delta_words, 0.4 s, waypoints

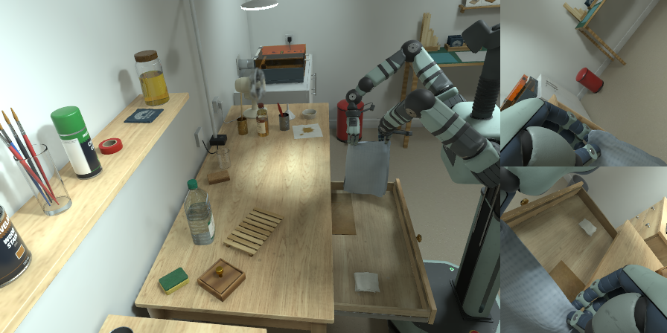R 387 862 1453, 3 98 17, -22 18 -96, 0, tips 14 38 102, 17 50 105, 2 47 104, -10 43 102. L 518 861 1426, 4 99 16, -20 17 -97, 0, tips 14 -38 101, 17 -51 105, 2 -48 104, -11 -45 103. Base. Camera 1858, -6 54 84, 99 10 0

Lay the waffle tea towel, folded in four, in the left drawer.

R left 24 down 69 near 131 tipaway 2 cw 2 tipright 1t505530480i499477489m502491495r500501500 L left 23 down 70 near 131 tipaway 4 ccw 2 tipright 1t504473482i499522490m501509496r500499500 B500500500
